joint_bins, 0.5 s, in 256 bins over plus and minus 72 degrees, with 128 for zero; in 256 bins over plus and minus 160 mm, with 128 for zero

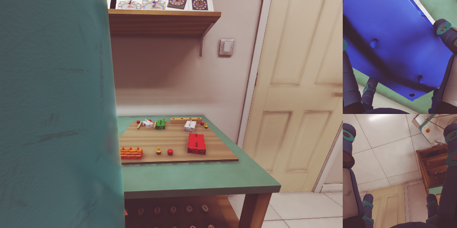R joints 20 146 6 100 -30 102 106, 274 -389 1247, 0 0 -100, 0 100 0, 126, tips 0 -73 123, 72 0 123, 0 72 123, -72 0 123. L joints 81 142 -131 62 129 -68 -19, -75 807 919, 1 0 -100, -51 -86 0, 103, tips 0 60 124, 89 0 115, 0 -57 124, -89 0 115. Torso joints 398. Base. Head 60 16. Camera 124 81 1037, 49 83 -27, 86 -51 0

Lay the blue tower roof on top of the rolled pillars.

128 128 128 128 128 128 128 255 128 128 128 128 128 128 128 128 128 128 128 128 132 127 123 128 128 130 128 179 128 128 128 128 128 128 128 128 128 128 128 128 128 128 128 128 128 128
